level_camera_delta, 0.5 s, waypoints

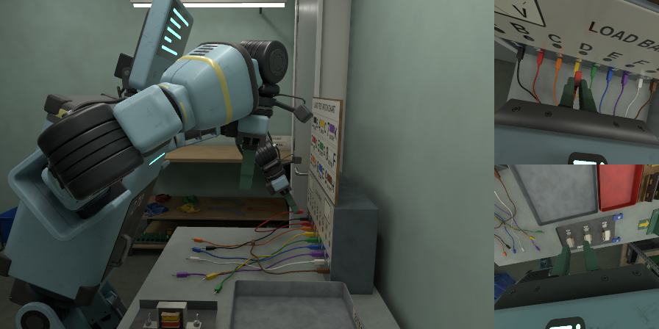R -2 158 644, -12 99 1, -1 0 -100, 25. L 155 370 1145, 50 87 -1, -1 -1 -100, 11. Base. Camera 508, 0 19 98, 100 0 0

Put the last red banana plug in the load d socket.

R500500500 L517503500499501500489 B500500500
